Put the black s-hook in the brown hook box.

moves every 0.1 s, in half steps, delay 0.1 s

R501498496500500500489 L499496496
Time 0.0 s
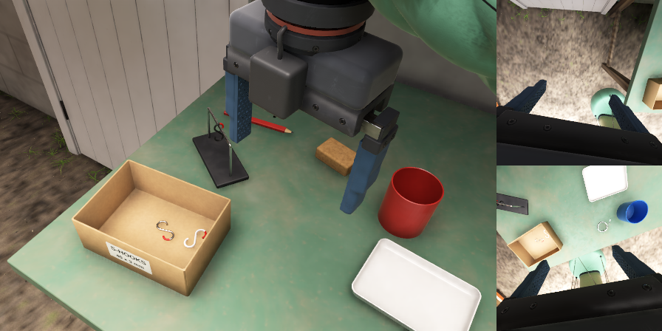C546 R511565313500600500575500434110e575527205 L394569420500600500575500434110e290549357

R496498507501502498500
R487500521503504497486
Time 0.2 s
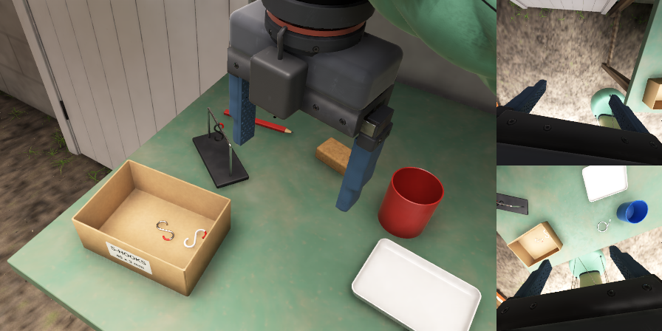C546 R512565313500600500575500434099e575527205 L394569420500600500575500434110e290549356

R476504541506506494500
R468510559508510490489
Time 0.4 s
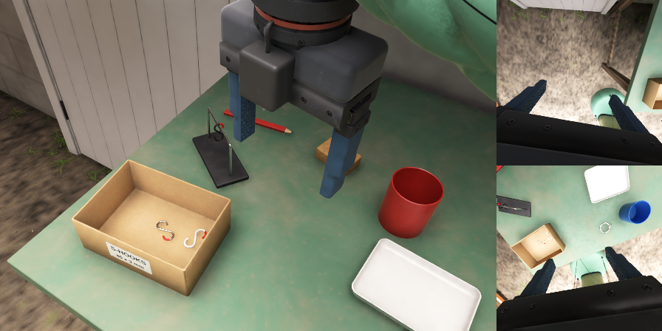C546 R510566317502600501574499432088e574527208 L394569420500600500575500434110e290549356

R460518575511512487500e456482580
R457524578511514485489e452482581
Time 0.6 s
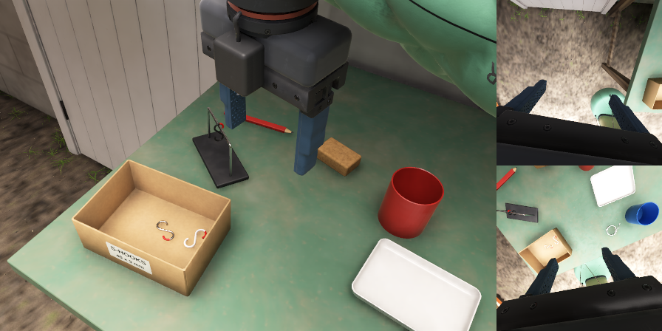C546 R506567324506600503571498429077e571525214 L394569420500600500575500434110e290549357

R456530580513514485500e448486586
R457536578513514485489
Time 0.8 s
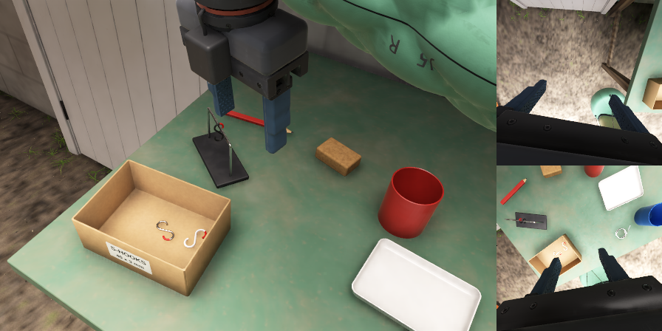C546 R501571334512599507567497425066e566523222 L394569420500600500575500434110e290549357

R460540575513514485500
R462546576513514485488
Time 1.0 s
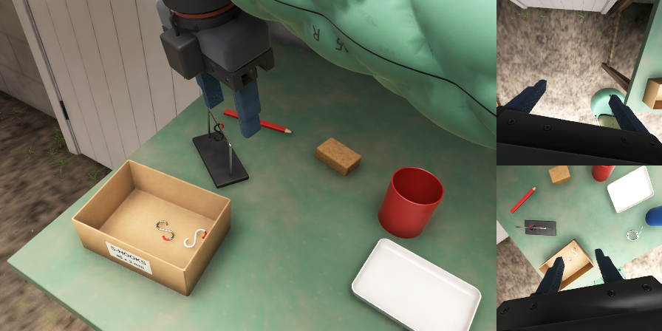C546 R497575343518598510562497422055e560521230 L394569420500600500575500434110e290549357

R465548575513514485500 L501496498
R465552573511514485489e439508583
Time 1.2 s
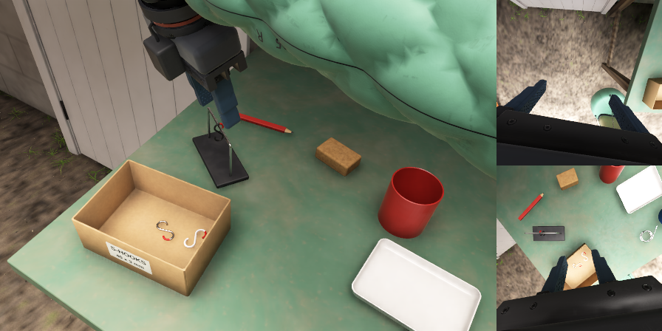C546 R493580351524596513558497419043e555521239 L394569420500600500575500434110e290549357

R466556571511514485500e435510582
R468560570513516485500
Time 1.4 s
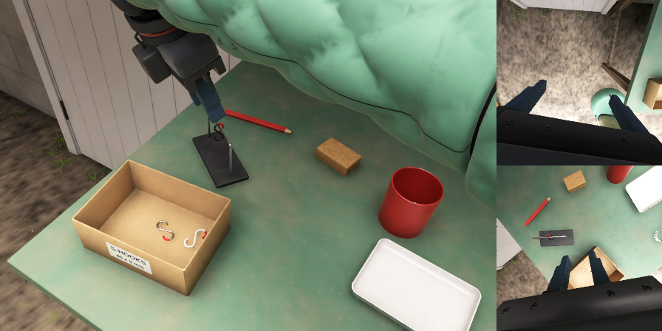C546 R489586360530594515553497415032e549521247 L394569420500600500575500434110e290548357

R474562565513514485500
R477564562513514485500
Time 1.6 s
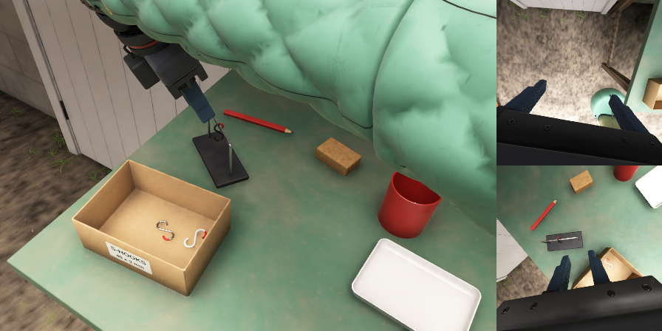C546 R486593367536592517548498412032e542522255 L394569420500600500575500434110e290548357

R485560552510512489500
R491554541509508490500
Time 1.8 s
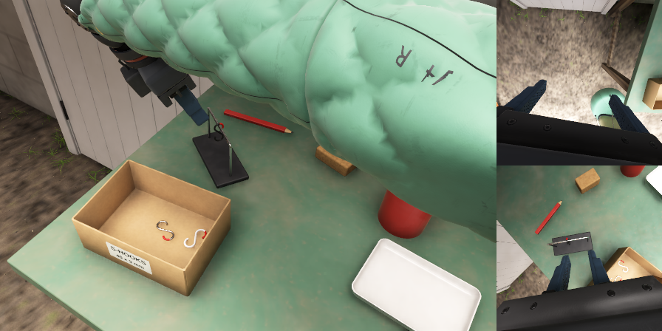C546 R484601374542589519543499410032e536525262 L394569420500600500575500434110e290548357

R499544527506506494500
R506530515
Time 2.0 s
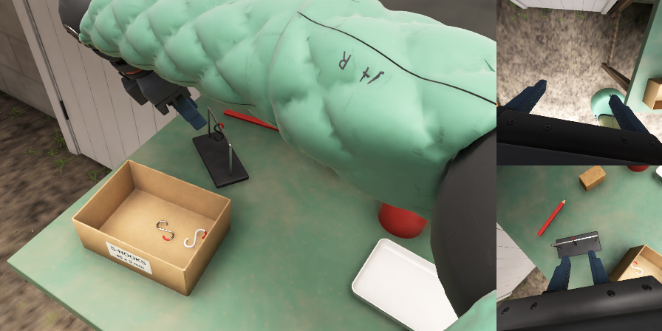C546 R483607379545587520541500409032e533528267 L394569420500600500575500434110e290548357

R504516506
hold
